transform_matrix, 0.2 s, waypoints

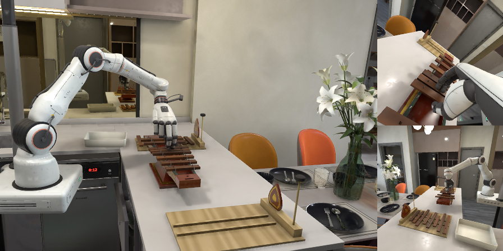R 561 291 142, 2 -2 -100, 18 -98 2, 38, tips 21 37 176, 33 97 177, 9 97 177, -14 58 85, -31 58 77. Base. Camera 476 -1143 589, 12 96 -24, 99 -11 5
matrix: 0.984 0.177 0.018 0.561 0.177 -0.984 -0.021 0.291 0.014 0.024 -1.000 0.142; gripper: 0.038; thumb: 0.021 0.037 0.176; index: 0.033 0.097 0.177; middle: 0.009 0.097 0.177; ring: -0.014 0.058 0.085; little: -0.031 0.058 0.077
base: 0.000 0.000 0.000

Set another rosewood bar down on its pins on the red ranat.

matrix: 0.979 0.203 0.018 0.562 0.203 -0.979 -0.022 0.290 0.013 0.025 -1.000 0.146; gripper: 0.043; index: 0.034 0.102 0.178; middle: 0.009 0.100 0.178; ring: -0.014 0.058 0.090; little: -0.029 0.055 0.082
